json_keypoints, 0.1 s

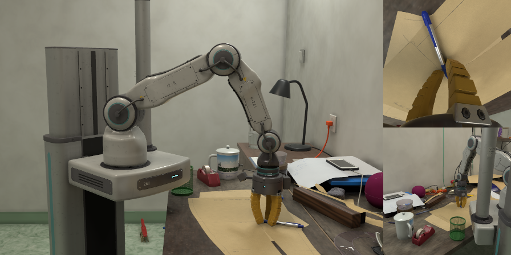R 421 240 7, 0 0 -100, 38 -93 0, 15. Camera 1064 -759 478, -68 72 -16, 72 69 0
{"arm": {"points": [420.5, 240.3, 127.0, 414.2, 256.7, 7.0, 427.4, 224.0, 7.0]}}

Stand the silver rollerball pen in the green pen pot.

{"arm": {"points": [415.8, 244.3, 155.5, 409.0, 257.9, 35.4, 421.4, 229.4, 35.5]}}
